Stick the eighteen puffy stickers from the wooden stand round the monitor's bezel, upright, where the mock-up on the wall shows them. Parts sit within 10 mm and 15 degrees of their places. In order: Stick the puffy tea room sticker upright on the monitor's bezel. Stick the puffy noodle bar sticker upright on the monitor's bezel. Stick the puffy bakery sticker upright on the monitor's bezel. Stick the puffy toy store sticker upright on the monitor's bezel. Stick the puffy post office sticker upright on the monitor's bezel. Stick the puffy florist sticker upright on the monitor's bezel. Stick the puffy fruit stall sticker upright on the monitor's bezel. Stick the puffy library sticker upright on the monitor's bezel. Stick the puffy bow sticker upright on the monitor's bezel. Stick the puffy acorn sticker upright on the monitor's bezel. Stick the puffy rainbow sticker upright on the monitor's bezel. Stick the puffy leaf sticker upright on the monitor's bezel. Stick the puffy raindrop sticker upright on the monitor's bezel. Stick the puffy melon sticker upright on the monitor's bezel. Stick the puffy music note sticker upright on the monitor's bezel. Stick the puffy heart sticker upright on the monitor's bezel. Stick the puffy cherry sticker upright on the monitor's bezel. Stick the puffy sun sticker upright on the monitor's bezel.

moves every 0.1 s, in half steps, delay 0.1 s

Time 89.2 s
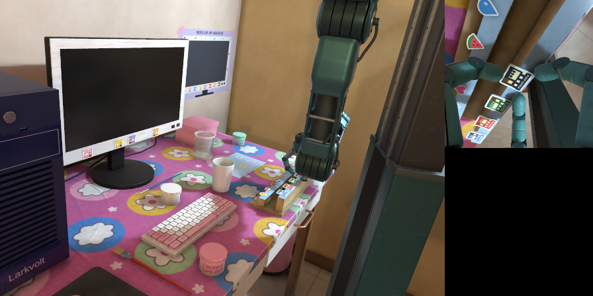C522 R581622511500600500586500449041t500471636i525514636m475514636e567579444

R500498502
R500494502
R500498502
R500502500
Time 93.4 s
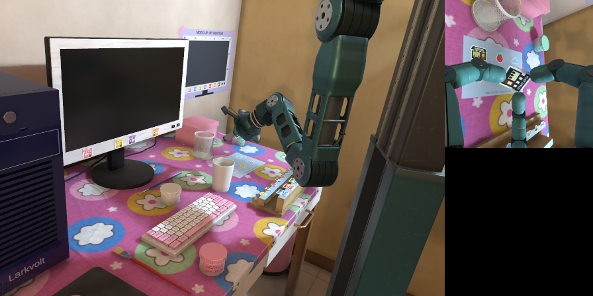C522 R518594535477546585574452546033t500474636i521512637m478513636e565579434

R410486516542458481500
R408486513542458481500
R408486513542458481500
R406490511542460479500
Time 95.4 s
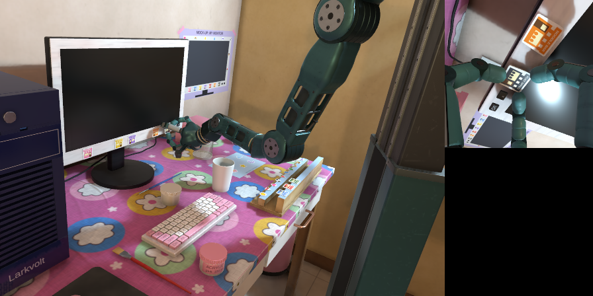C522 R458600540415500553500400500033t500474636i521512637m478513636e548575458

R493500503
R498500502
hold
hold
Rt500503498i495497497m505497497
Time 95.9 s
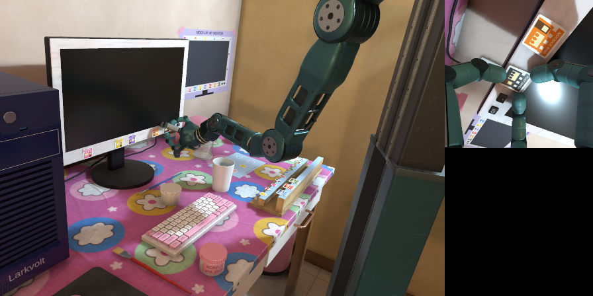C522 R458600541415500553500400500033t500474636i521512637m478513636e547575458

Rt500506497i492495495m509495495
R498500502t500507496i490494494m511494494
R495500503
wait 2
R500502502m511494494
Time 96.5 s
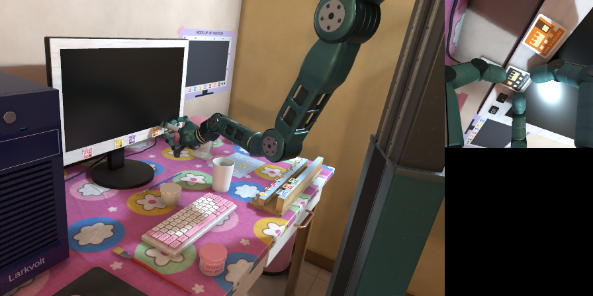C522 R458600541415500553500400500033t500474636i521512636m478513636e547575459

hold
R498500500
hold
R498500500
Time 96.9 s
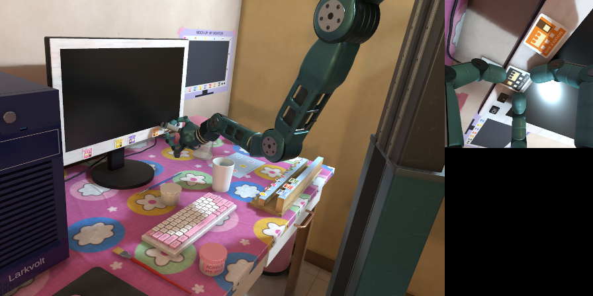C522 R458600541415500553500400500033t500474636i521512636m478513636e547575458

hold
R500500500
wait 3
Ri491494495m510495494
Rt500503499i496497498m505498498
Rt500499500i501500500m500500501
Rm499501500
Rt500498500i502501500m498501500
Rt500499500
hold
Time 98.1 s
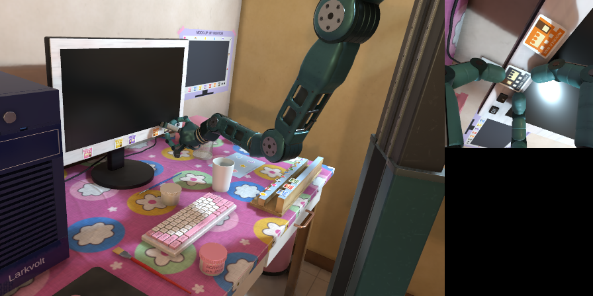C522 R458600541415500553500400500036t500473636i522513637m477513636e547575458

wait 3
R498498502
hold
hold
R498502502
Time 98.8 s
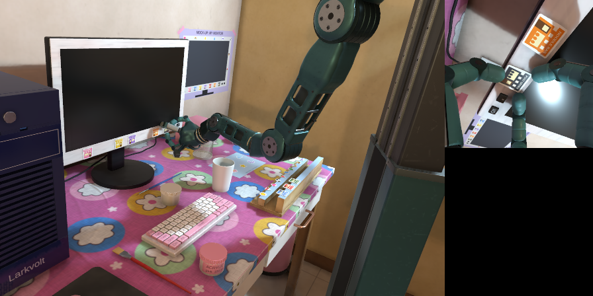C522 R458600541415500553500400500036t500473636i522513636m477513636e547575458

hold
hold
hold
R498504500
hold
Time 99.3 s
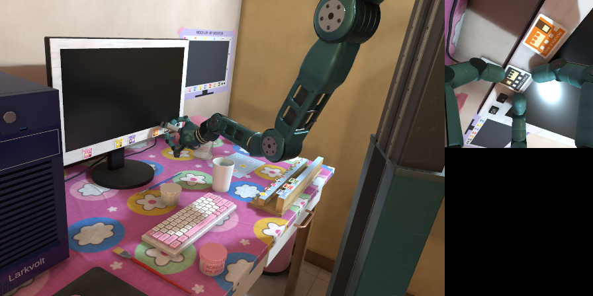C522 R458600541415500553500400500036t500473636i522513636m477513636e547575459

hold
R498502502
hold
hold
Rt500503501i498499501m502499501
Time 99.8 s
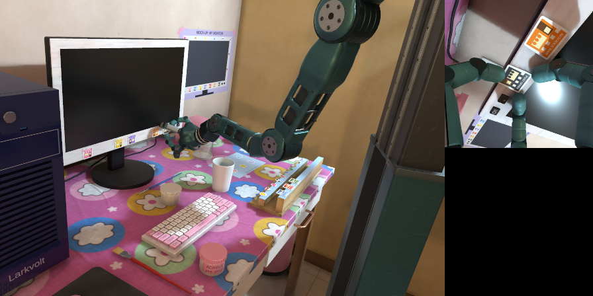C522 R457600541415500553500400500036t500473636i522513636m477513636e547575459

Rt500506501i496498501m504498501
Ri496498500m504498500
R498500502t500500499i499500500m501500500
Rt500501498i497498498m503498498
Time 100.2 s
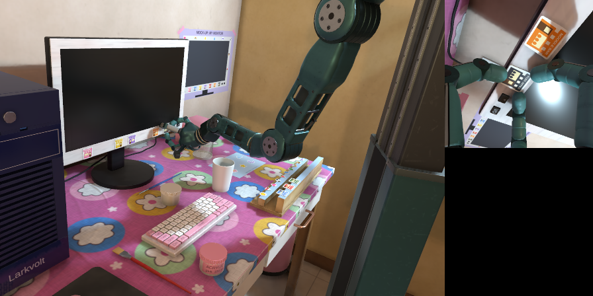C522 R458600540415500553500400500033t500475637i521512637m478513637e547575458

hold
hold
hold
R502500498
R509498496500502502500
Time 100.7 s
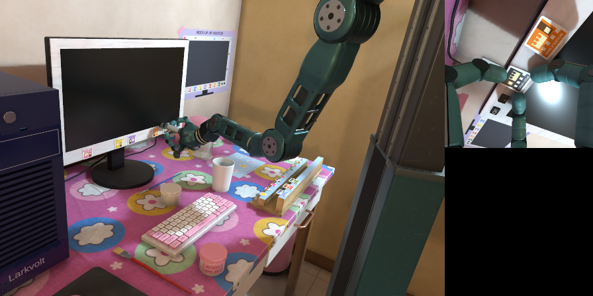C522 R458600540415500553500400500033t500475636i521512637m478513637e547575458

R522488490491508506500
R539472485482516511500
R557462488473524515500
R569460492465532522500
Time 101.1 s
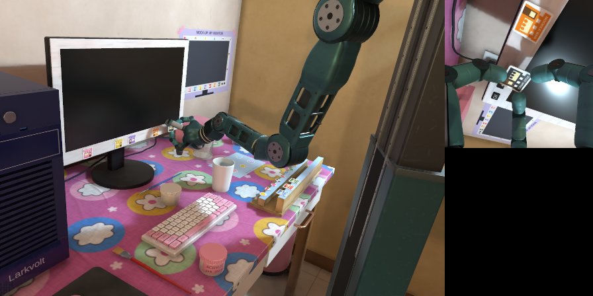C522 R466595538422501562508401512033t500475636i521512637m478513637e552577452

R574464497459536525500
R577472500456538526500
R584484499454538526500
R588494496455538524500
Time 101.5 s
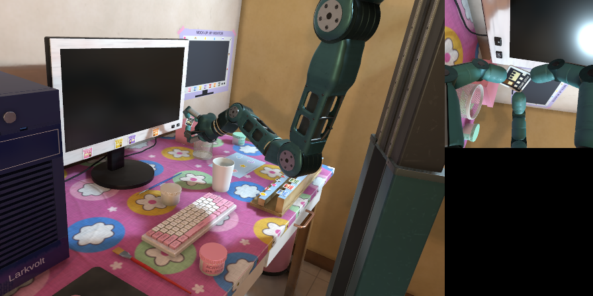C522 R484590538441512580533413537033t500475636i521512637m478513637e559579444

R591502491457538523500
R594506485459540521500
R595510483459540521500
R593512483458540521500
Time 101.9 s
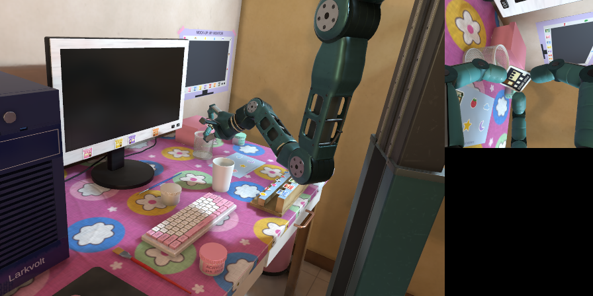C522 R505591535462531587558435549033t500475636i521512637m478513637e564580436

R593514483458542519500
R593514481460542519500
R591516478460542517500
R590516478460544517500
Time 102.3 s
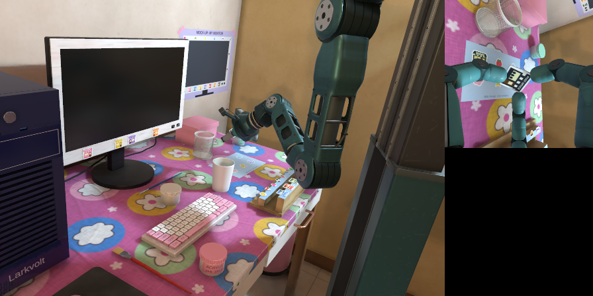C522 R526595531482554582581460544033t500475636i521512637m478513637e565579431

R590516476460546517500
R590518474460544517500
R588518474461544515500
R586518473461546515500
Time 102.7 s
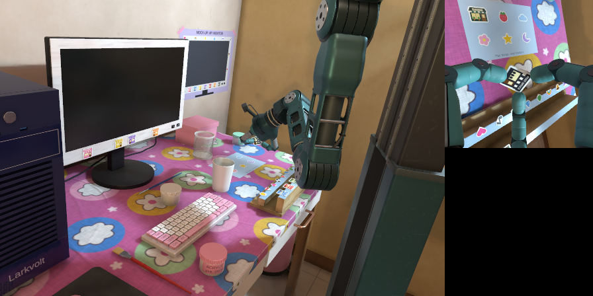C522 R546599524499575566596482523033t500475636i521512637m478513637e564579430

R586518473461548515500
R587518471463548515500
R585520471463548515500
R583522471461548515500
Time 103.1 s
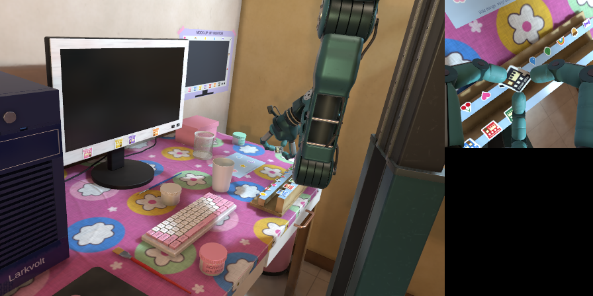C522 R565604517507591540599496490033t500475636i521512637m478513637e563580435

R576524473461546515500
R568530476465542514500
R550540483469536513500
R532546490473530511500
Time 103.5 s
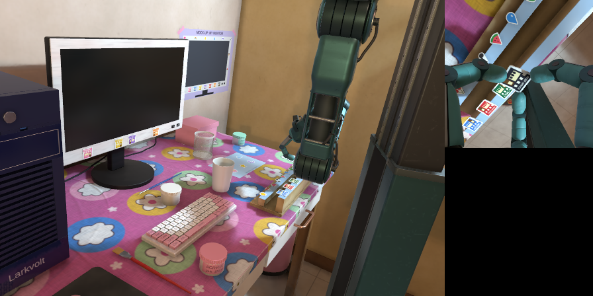C522 R579611511504599512592501460033t500475636i521512637m478513637e566579442

R517544495478522508500
R509538498485516505500
R504522499493508503500
R500508500
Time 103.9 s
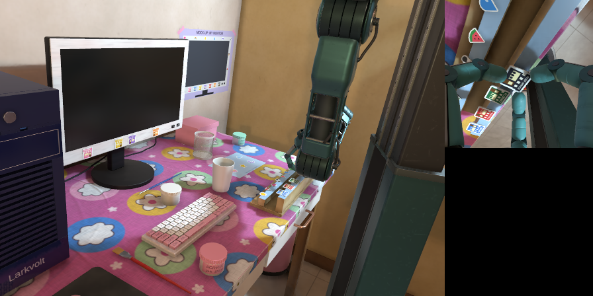C522 R582619510500600500586500448033t500475636i521512637m478513637e568579445

hold
hold
R500508500
R500516500
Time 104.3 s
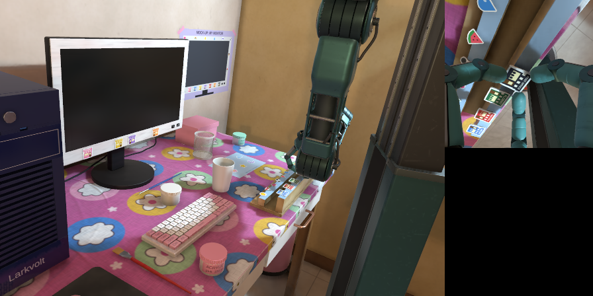C522 R582620510500600500586500449033t500475636i521512637m478513637e568579444

R500514500
R500508502
R500504502
hold
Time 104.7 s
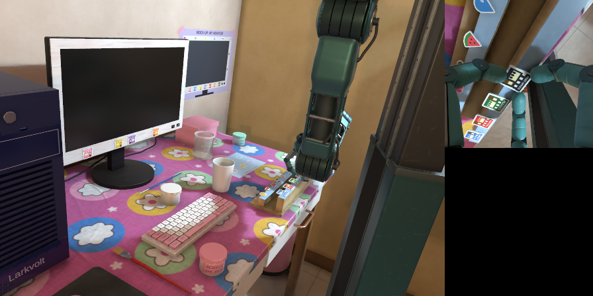C522 R582622510500600500586500449033t500475636i521512637m478513637e567579444

hold
Rt500501500m502498498
Rt500501500i499499499m501499499
Rt500499500i501500500m499500500
Rt500498500i501501500m499501500
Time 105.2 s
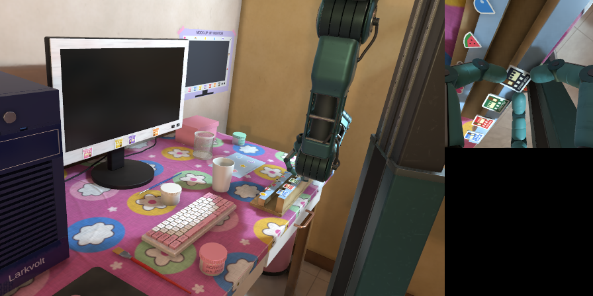C522 R582622510500600500586500449034t500475637i521512637m478513636e567579444

Rt500497500i502501500m498501500
Rt500496500i505503500m496502500
hold
hold
hold
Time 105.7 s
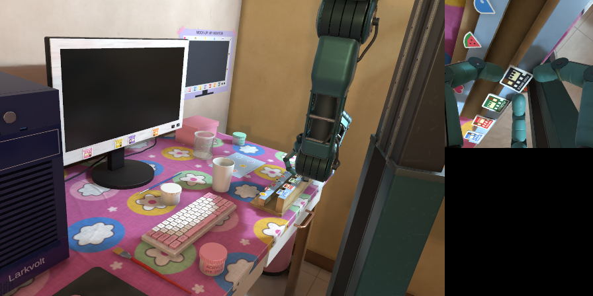C522 R582622510500600500586500449042t500471637i525515637m474515637e567579444

hold
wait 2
R500496500t500501500i499499500m501499500
R500490500
R500470500
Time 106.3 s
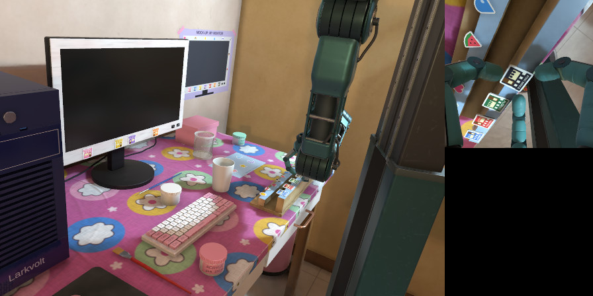C522 R582621510500600500586500449042t500471637i525515637m475515637e568579444

R500452498502502498500
R498440500505504497500
R496444499506504499500
R498490500502500500500
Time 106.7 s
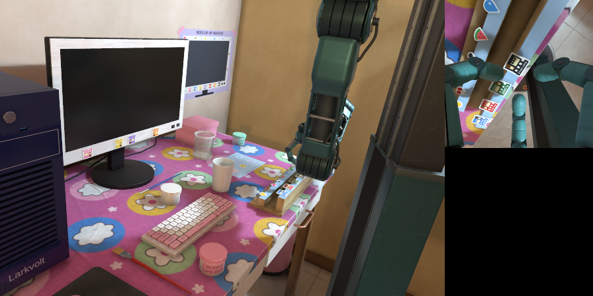C522 R581609510501600504585501447041t500471636i525514637m475514636e568579445

R502538500496496501500
R502552500494496501500
R502542500496498501500
R500524498
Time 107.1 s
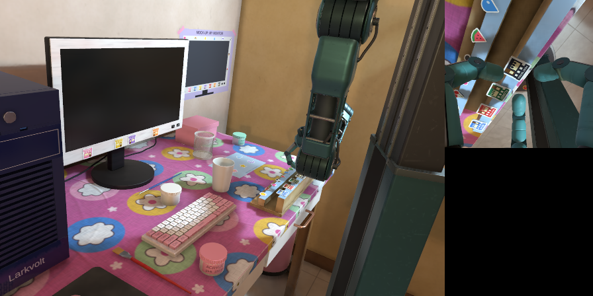C522 R582618510500600500586500449041t500471636i525514637m475514636e568579445

hold
hold
hold
R500510502
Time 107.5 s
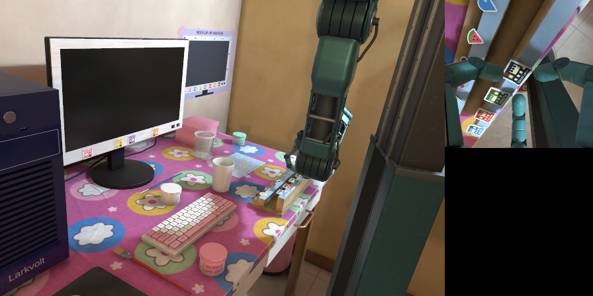C522 R582619510500600500586500449041t500471636i525514637m475514636e568579444

R500518502
R500516500
R500510500
hold
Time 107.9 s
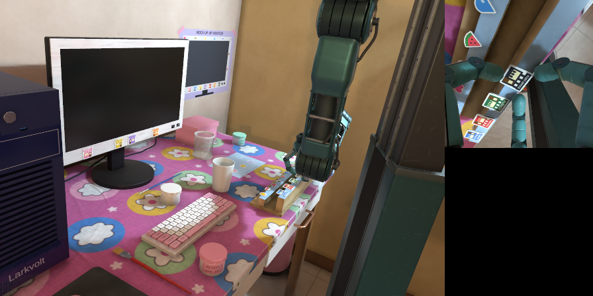C522 R582622510500600500586500449041t500471636i525514636m475514636e567579444

hold
R500498500
R500494500
R500496500
R502500500
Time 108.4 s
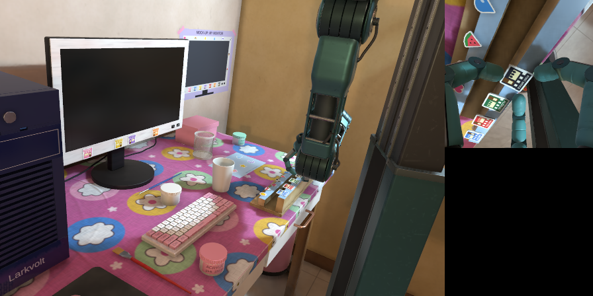C522 R582621510500600500586500449041t500471636i525514637m475514636e567579444

R500502498
R500502500
hold
hold
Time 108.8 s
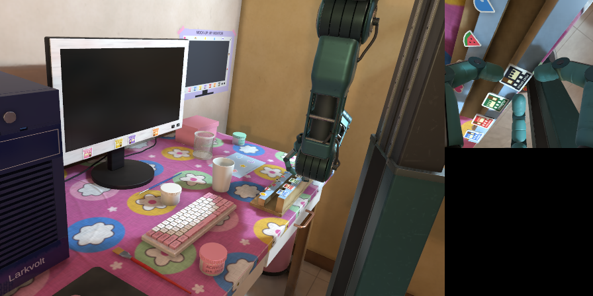C522 R582622510500600500586500449041t500471636i525514637m475514636e567579444

Rt500503500i497499500m502499500
Rt500505500i496497500m504498500
Ri496497500m504497500
Rt500503500i496497500m504497500
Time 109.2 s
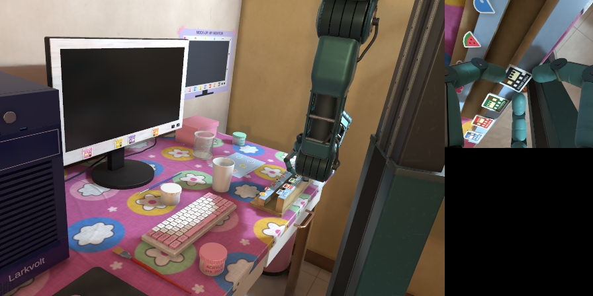C522 R582622510500600500586500449033t500476636i522512637m478513637e567579444

Rt500498500i499500500m501500500
Rt500500499i497498498m503498498
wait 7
Ri498499498m502499498
Rt500499500i499500499m501500499
Rt500498501i502501500m499501500
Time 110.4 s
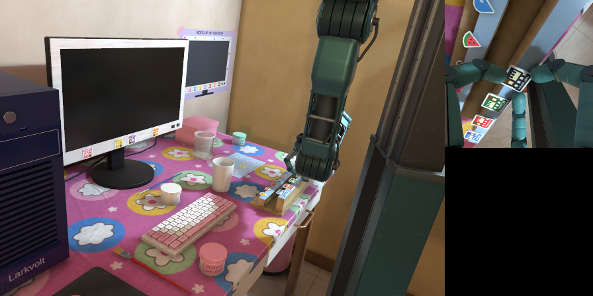C522 R582622510500600500586500449033t500475636i521512636m478513636e567579444

Rm498501500
hold
Rt500499500
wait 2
R500496500
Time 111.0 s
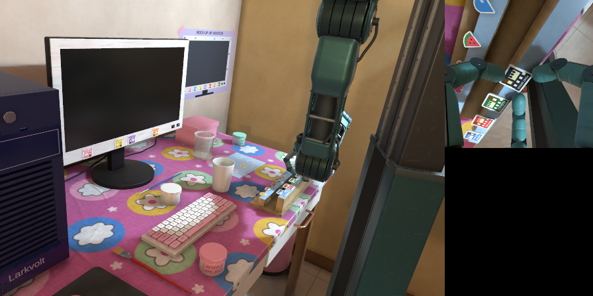C522 R582622510500600500586500449037t500473637i523513637m476514636e567579444

hold
hold
R500502498
hold
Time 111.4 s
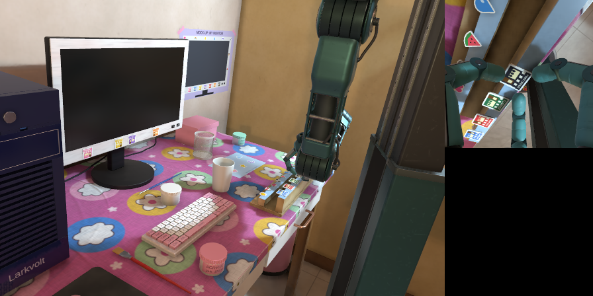C522 R582621510500600500586500449037t500473637i523513637m476514636e567579444

R500502500
hold
hold
R498498500
R498496500
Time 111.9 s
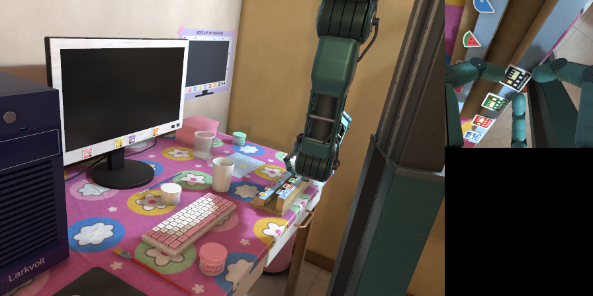C522 R582622510500600500586500449037t500473637i523513637m476514636e567579444

R500500500
R500502500
R500502500
hold
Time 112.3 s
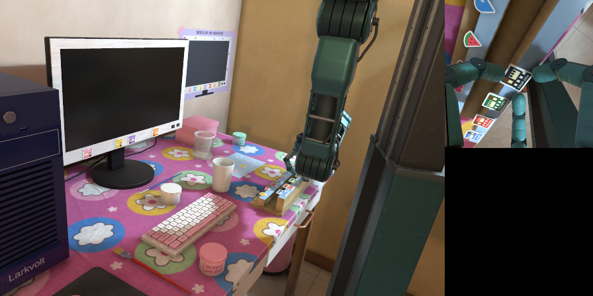C522 R582622510500600500586500449037t500473637i523513637m476514636e567579444

hold
R500498500
hold
R500500500
R500502500
hold
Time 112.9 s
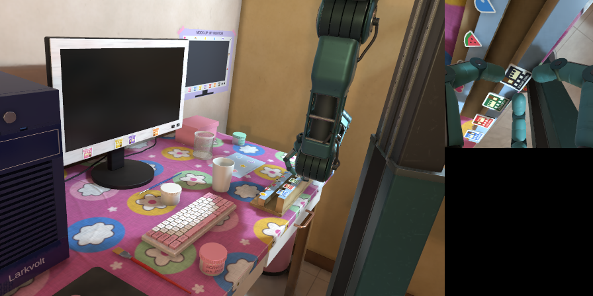C522 R582622510500600500586500449037t500473637i523513637m476514636e567579444

R500502498
hold
R500500500
hold
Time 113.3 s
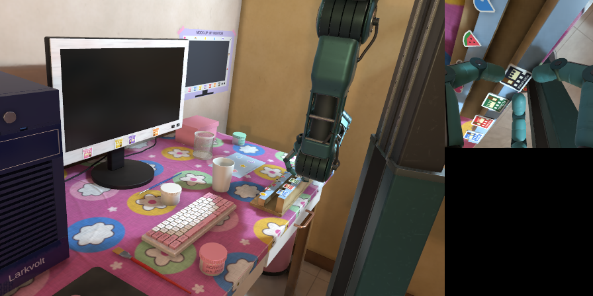C522 R582622510500600500586500449037t500473637i523513637m476514636e567579444

R500496502
hold
hold
R500502500
hold
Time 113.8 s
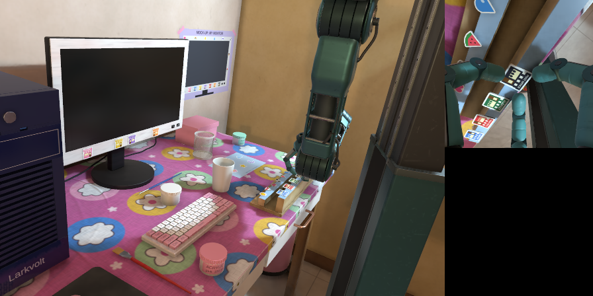C522 R582621510500600500586500449037t500473637i523513637m476514636e567579444

hold
hold
R500498498
hold
hold
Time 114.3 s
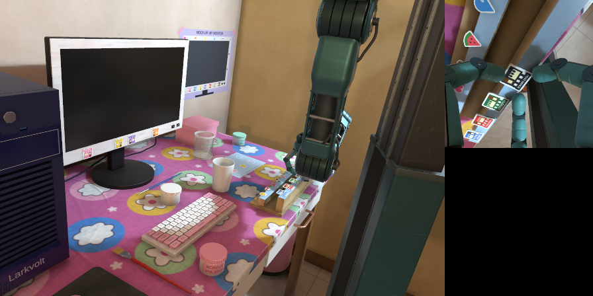C522 R582621510500600500586500449037t500473637i523513637m476514636e567579444

R498502500
hold
R500502500
hold
hold
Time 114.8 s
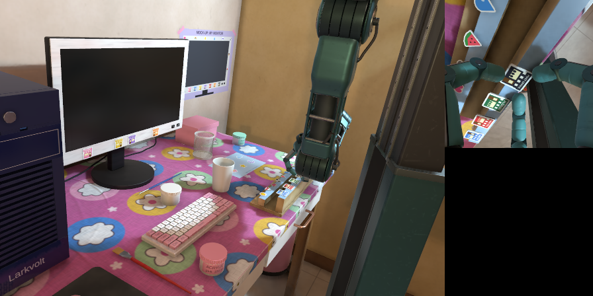C522 R582622510500600500586500449037t500473637i523513637m476514636e567579444

R500496500
hold
hold
R500502500
hold
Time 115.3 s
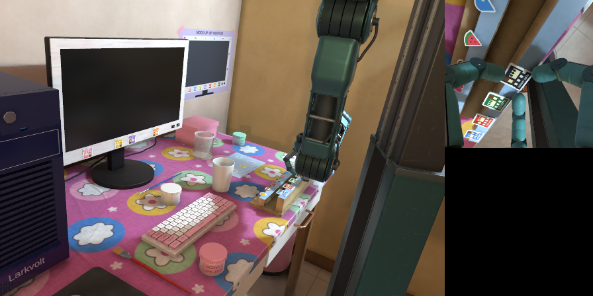C522 R582621510500600500586500449037t500473637i523513637m476514636e567579444

hold
hold
R500498500
hold
hold
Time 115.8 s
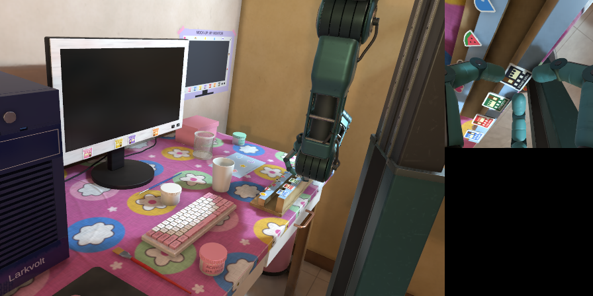C522 R582621510500600500586500449037t500473637i523513637m476514636e567579444

R500502500
hold
R500502500
hold
hold
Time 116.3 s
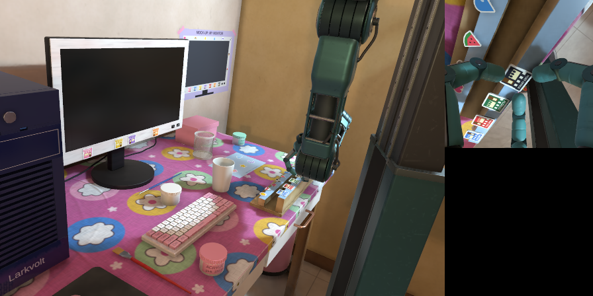C522 R582622510500600500586500449037t500473637i523513637m476514636e567579444

R500496502
R500494502
R500498502
R500504500
hold
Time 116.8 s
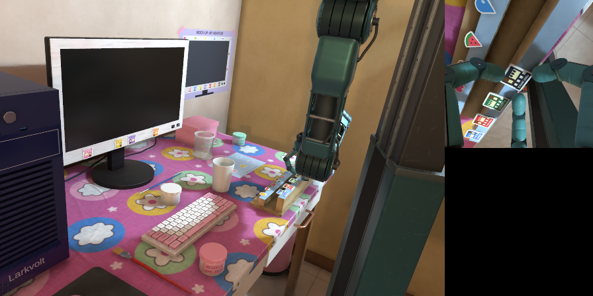C522 R582621510500600500586500449037t500473637i523513637m476514636e567579444

hold
hold
Rt500506500i496497500m504498500
hold
Ri495497500m504498500
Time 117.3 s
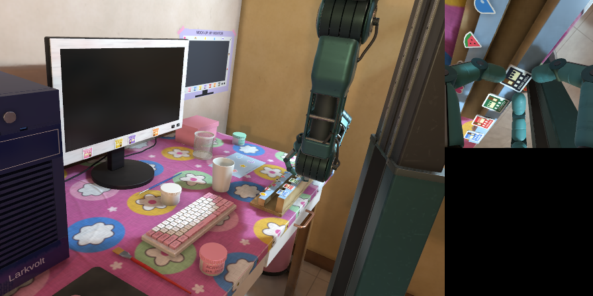C522 R582622510500600500586500449033t500476637i521512637m478513637e567579444

Rt500500499i498499499m502499499
Rt500501498i497498497m503498498
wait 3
R500496500
R500488500
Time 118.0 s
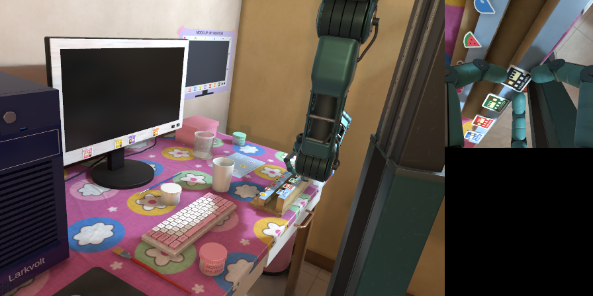C522 R582622510500600500586500449033t500476636i521512637m478513637e567579444

R496470501507492495500
R487452504516482491500
R470444509525470486500
R455446514532460483500
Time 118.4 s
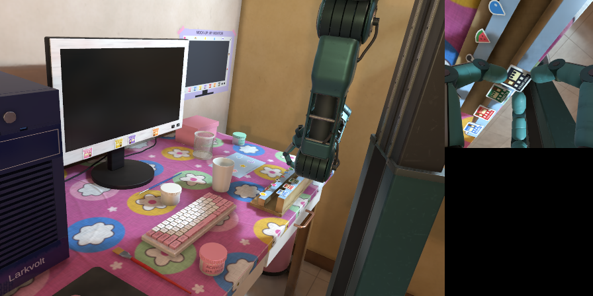C522 R579612512506599512592499460033t500476636i521512637m478513637e566579442

R437456521536454482500
R424468527536452482500
R417474529535452484500
R417478529535452484500
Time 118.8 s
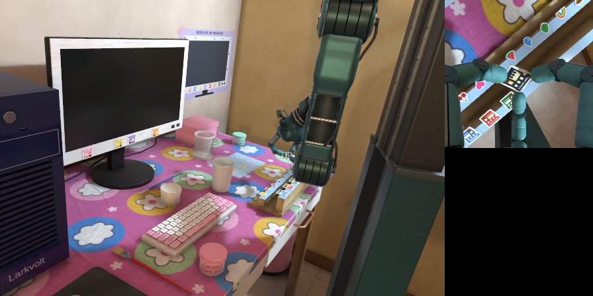C522 R563604518510591540600492494033t500476636i521512637m478513637e563580436

R415478529537452485500
R415480529537452485500
R413480529537452485500
R414482527535454484500
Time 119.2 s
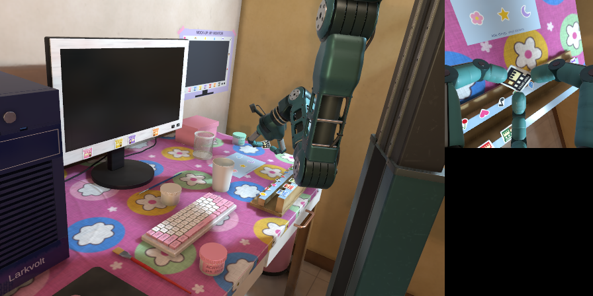C522 R544599525501575566594477525033t500476636i521512637m478513637e564579432

R412482524537454485500
R412482524539454485500
R410484522538456483500
R409484522540456483500
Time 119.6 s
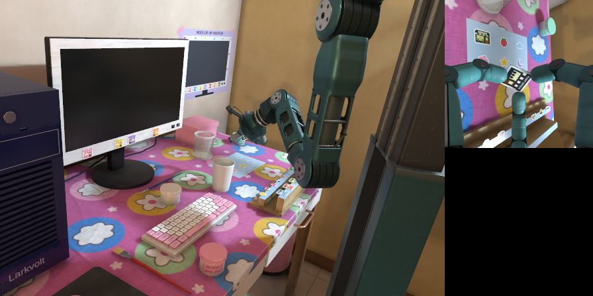C522 R524595531484555582577455545033t500476636i521512637m478513637e565579433

R407484521540456483500
R409486520540456481500
R407486517540458481500
R407486517542458483500
